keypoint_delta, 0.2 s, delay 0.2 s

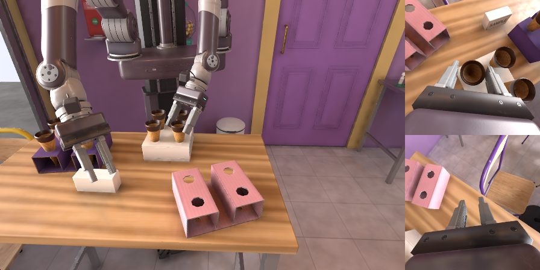R -217 322 396, 40 80 -45, -74 -1 -67, 30. L -76 345 647, -40 76 -51, -79 0 61, 62. Base. Camera 1307, 0 50 86, 100 0 0

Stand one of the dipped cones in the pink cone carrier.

R500500500 L500500500505500495496500502 B500500500
